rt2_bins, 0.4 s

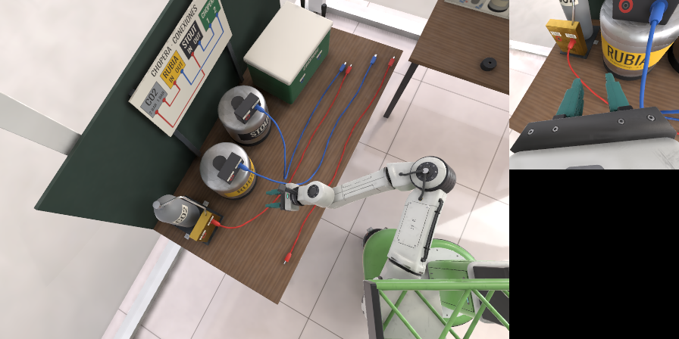R 668 -340 232, 80 -6 -59, -7 -100 1, 38. Base. Camera 534 -129 1436, 15 -26 -95, -99 2 -16

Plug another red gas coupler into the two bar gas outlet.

0 106 170 95 129 130 186 151 128 128 128
